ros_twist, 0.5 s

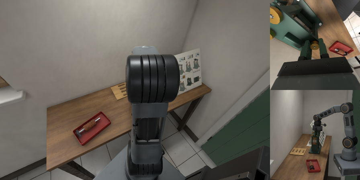R 327 -256 964, -1 0 -100, -61 79 0, 24. Base. Head -45 46. Camera -4 109 1443, 49 -49 -72, -71 -70 0

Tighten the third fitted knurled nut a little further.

twist: {linear: {x: -0.002, y: -0.001, z: 0.000}, angular: {x: 0.00, y: -0.01, z: -2.04}}
gripper: {position: 0.000}
cmd_vel: {linear: {x: 0.000, y: 0.000}, angular: {z: 0.000}}
head: {pan: 0.00, tilt: 0.00}
